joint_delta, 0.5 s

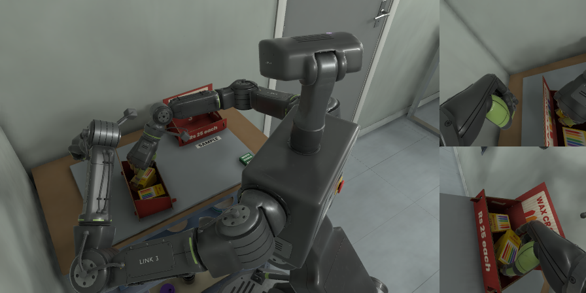R joints 73 22 -80 80 94 -55 -56, 525 29 65, 25 6 -97, -19 98 1, 51, tips 15 3 125, 15 94 126, 6 44 63, -10 42 56, -22 42 51. L joints 64 36 -43 108 45 -91 47, 558 151 227, 13 -13 -98, -99 5 -14, 0, tips 21 -44 80, 17 -47 124, 6 -44 74, -10 -40 66, -22 -38 60. Torso joints 405. Base. Camera -108 555 902, 39 -63 -67, -85 -53 0

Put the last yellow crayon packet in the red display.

R500498498497498499500509t501492500i500504500m500499504r500500503l500498502 L500500500500500500500500t500500500i500499501m500500500r500501501l500500500 B500500500
